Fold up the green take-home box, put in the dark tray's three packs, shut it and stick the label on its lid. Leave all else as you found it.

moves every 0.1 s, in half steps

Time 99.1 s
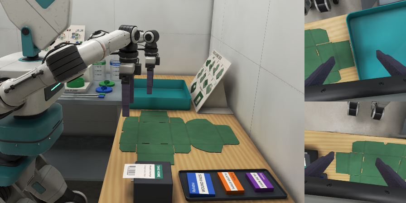C519 R480599507500600500505500600128e445544442 L501614618500600500505500600128e432558648

hold
B500500506
B500500520
L500500502 B500500535
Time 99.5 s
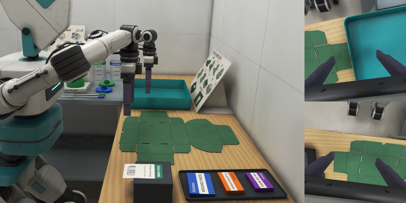C519 R481599511500600500501500600128e447544444 L497614623500600500501500600128e429558649

R499500504 B500500540
R500500502 L498500502 B500500533
B500500516
R501500496 L503500496
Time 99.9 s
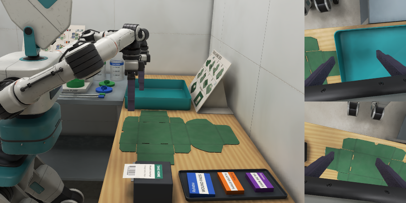C519 R482599520500600500493500600128e455544451 L489614633500600500493500600128e417558654

hold
hold
hold
L500500500
L502500498
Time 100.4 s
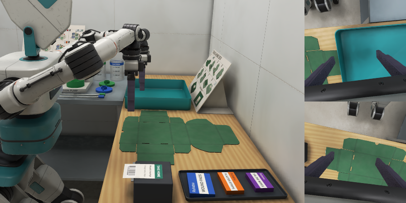C519 R482599520500600500494500600128e454544451 L489614632500600500494500600128e418558654

L505504495498500498500
L509508491497500496500
L512512485495502493500
L517514480493502491500
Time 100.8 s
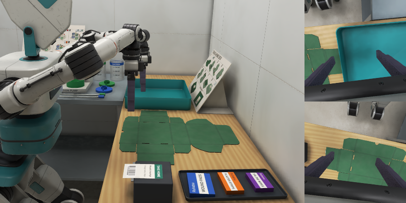C519 R482599520500600500494500600128e454544451 L491616630503600498494503600128e418559654

L524518475491500489500e501522506
L528520469489500489500e503528506
L531522466488502486500e501526506
L536520460486502482500e497526508
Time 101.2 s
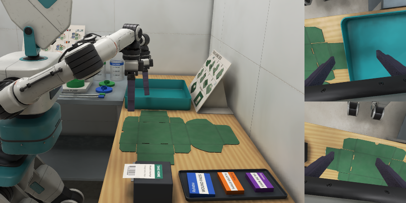C519 R482599520500600500494500600128e454544451 L496619625510599491495509599128e419564655

L538520457485500478500e497532510
L543518453481500475500e492534511
L545516450479500473500e495536509
L550510444478500471500e493536509
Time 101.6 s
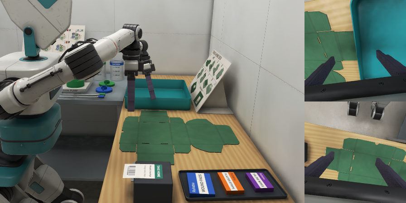C519 R482599520500600500494500600128e454544451 L506624613529593477499524597128e418571657

L550504444476500469500e489540511
L548496444476500467500e487538510
L546486446475498462500e482538512
Re500500500 L542474445473500460500e478536511
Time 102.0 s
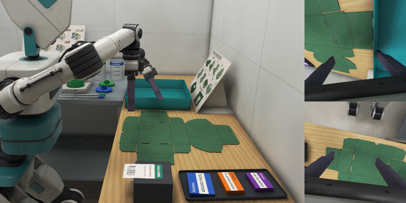C519 R482599520500600500494500600128e454544451 L516624603548580464506538592128e415579659

L539460447473502458500e479534509
L540446455478502453500e479532507
L539432463487506446500e483526506
L538418471499510435500e490520503
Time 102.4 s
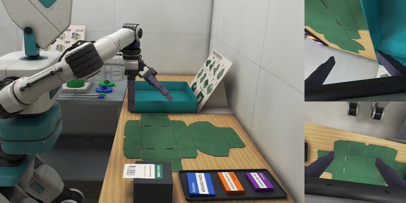C519 R482599520500600500494500600128e454543451 L525612592572549450525548584128e411586661

L540406475512514425500e494518501
L537396479532518413500e502510498
L528388473552518400500e511500495
L517390464566516396500
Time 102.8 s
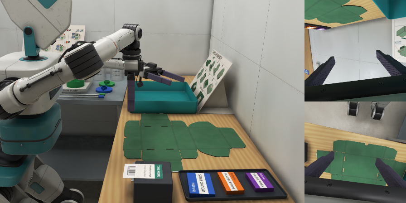C519 R482599520500600500494500600128e454544451 L533590586584509446554501584128e412588660

L504396456575512395500
L492408451579510395500e526488489
L479420443579508395500e532472486
L468428435579508393500e528476486
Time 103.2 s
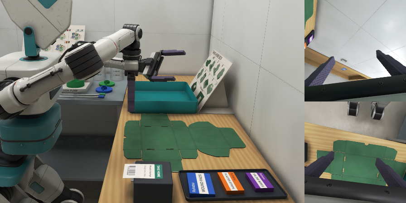C519 R482599520500600500494500600128e454544451 L531570575573479434527421555128e418584658

L457446428579506393500e528478486
L448462424577508393500e526468483
L440478423577512391500e524464483
L435498427575514389500e525460481
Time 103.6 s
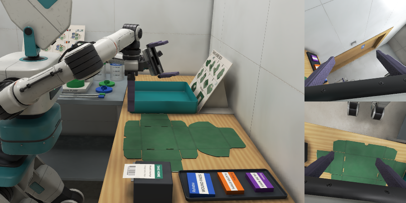C519 R482599520500600500494500600128e454544451 L522561560550473418462408507128e424578654

L430516432572518386500e525460479
L427534440571526388500e521456479
L426554450571532390500e521456477
L428568464569540394500e517454476
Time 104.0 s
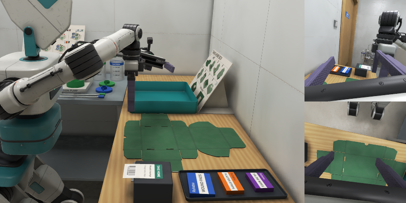C519 R482599520500600500494500600128e454544451 L507566546519494402405474483128e429568649

L432580483565546404500e515456476
L439586502562550415500e511458477
L447586519560550429500
L455582532556550441500
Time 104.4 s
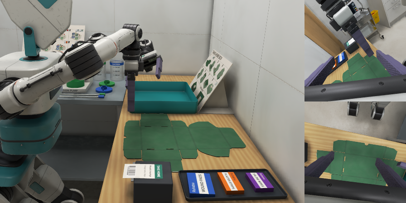C519 R482599520500600500494500600128e454544451 L491586545493543410416547528128e431559645

L462576541555548451500
L471568551552546460500
L478558556549542468500e508482483
L486548559548536472500e508486485
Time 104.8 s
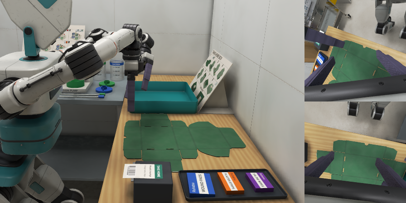C519 R482599520500600500494500600128e454544451 L485599554486573434447551568128e433554641

L492540559546532476500e506486487
L498528558541528479500e504484486
L503520557539524483500e504486488
L505512553534522484500e504488488
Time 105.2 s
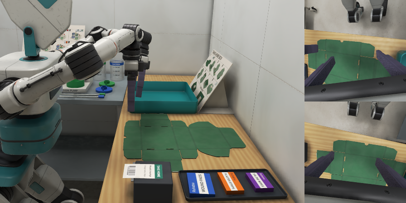C519 R482599520500600500494500600128e454544451 L483608568489594468475529593128e434551638

L508506547532518486500e503490490
L508502543528514488500e503492490
L509498536524512489500e503492492
L508498531519510492500e503494492
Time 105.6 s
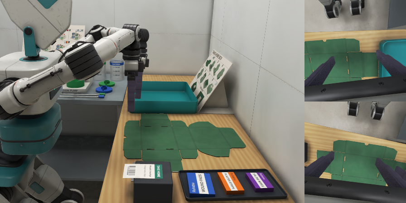C519 R482599520500600500494500600128e454544451 L485608578496599490489510599128e434549637

L507496525517508494500e503494494
L508496519513506496500
L505498511508504497500
hold
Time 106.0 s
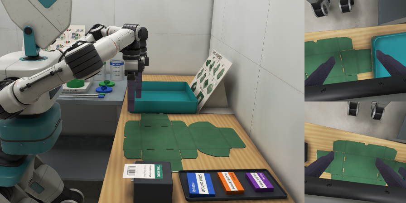C519 R482599520500600500494500600128e454543451 L487607582499600499494501600128e435548635

L500500502
hold
hold
hold
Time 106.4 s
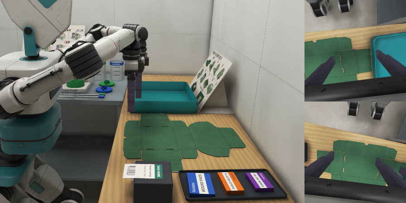C519 R482599520500600500494500600128e454543451 L487607582500600500494500600128e434548635

L536510521501500494460
L573520544499500490460
L586526554499500490460
L584526554501500490500
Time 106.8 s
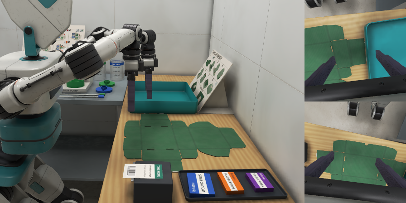C519 R482599520500600500494500600128e454543451 L499611590505600500494501600125e437552636

L584524552502500488460
L584524552502502488460
L582524549502502488460
L575528546502500488460
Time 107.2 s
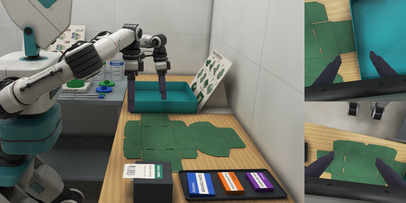C519 R482599520500600500494500600128e454543451 L519617602513599500495500600088e441557633

L550542531501500492460e511518491
L526556518501500494500
L509560509501500496466
L501554510
